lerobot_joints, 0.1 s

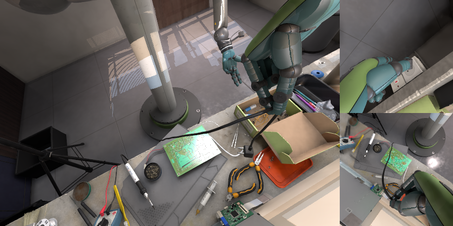R joints 68 16 -69 67 51 -107 -117, 642 -172 940, 58 -45 -68, -74 5 -67, 0, tips 16 42 124, 17 51 126, 7 45 63, -10 43 56, -22 42 51. L joints 10 32 -73 53 -114 -28 -16, 421 235 554, 90 -43 6, -6 2 100, 44, tips 70 -72 91, 24 -129 112, 4 -133 118, -9 -31 78, -18 -33 72. Camera 651 -344 1150, -48 25 -84, 68 71 -18
{"right_j1.pos": 68.4, "right_j2.pos": 15.9, "right_j3.pos": -69.4, "right_j4.pos": 67.1, "right_j5.pos": 50.8, "right_j6.pos": -107.0, "right_j7.pos": -117.0, "right_grip.pos": 0, "right_thumb_x.pos": 15.6, "right_thumb_y.pos": 42.1, "right_thumb_z.pos": 124.4, "right_index_x.pos": 17.0, "right_index_y.pos": 51.2, "right_index_z.pos": 125.5, "right_middle_x.pos": 6.5, "right_middle_y.pos": 44.8, "right_middle_z.pos": 62.7, "right_ring_x.pos": -10.2, "right_ring_y.pos": 42.7, "right_ring_z.pos": 55.6, "right_little_x.pos": -22.1, "right_little_y.pos": 42.2, "right_little_z.pos": 51.0, "left_j1.pos": 9.6, "left_j2.pos": 32.2, "left_j3.pos": -72.6, "left_j4.pos": 52.9, "left_j5.pos": -114.3, "left_j6.pos": -27.9, "left_j7.pos": -16.4, "left_grip.pos": 46, "left_thumb_x.pos": 69.7, "left_thumb_y.pos": -72.0, "left_thumb_z.pos": 90.8, "left_index_x.pos": 24.0, "left_index_y.pos": -128.9, "left_index_z.pos": 111.6, "left_middle_x.pos": 3.8, "left_middle_y.pos": -133.3, "left_middle_z.pos": 117.7, "left_ring_x.pos": -8.5, "left_ring_y.pos": -30.9, "left_ring_z.pos": 78.3, "left_little_x.pos": -18.2, "left_little_y.pos": -32.5, "left_little_z.pos": 72.1}

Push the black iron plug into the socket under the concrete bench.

{"right_j1.pos": 68.5, "right_j2.pos": 15.9, "right_j3.pos": -69.4, "right_j4.pos": 67.1, "right_j5.pos": 50.8, "right_j6.pos": -107.0, "right_j7.pos": -117.0, "right_grip.pos": 0, "right_thumb_x.pos": 19.3, "right_thumb_y.pos": 73.1, "right_thumb_z.pos": 108.9, "right_index_x.pos": 22.6, "right_index_y.pos": 20.3, "right_index_z.pos": 108.5, "right_middle_x.pos": 6.5, "right_middle_y.pos": 44.8, "right_middle_z.pos": 62.6, "right_ring_x.pos": -10.7, "right_ring_y.pos": 42.0, "right_ring_z.pos": 56.0, "right_little_x.pos": -21.8, "right_little_y.pos": 42.2, "right_little_z.pos": 51.1, "left_j1.pos": 9.6, "left_j2.pos": 32.2, "left_j3.pos": -72.6, "left_j4.pos": 52.9, "left_j5.pos": -114.3, "left_j6.pos": -27.9, "left_j7.pos": -16.4, "left_grip.pos": 46, "left_thumb_x.pos": 70.2, "left_thumb_y.pos": -72.2, "left_thumb_z.pos": 90.2, "left_index_x.pos": 24.5, "left_index_y.pos": -129.3, "left_index_z.pos": 111.1, "left_middle_x.pos": 3.9, "left_middle_y.pos": -133.7, "left_middle_z.pos": 117.8, "left_ring_x.pos": -8.7, "left_ring_y.pos": -30.7, "left_ring_z.pos": 77.8, "left_little_x.pos": -17.8, "left_little_y.pos": -32.4, "left_little_z.pos": 72.9}
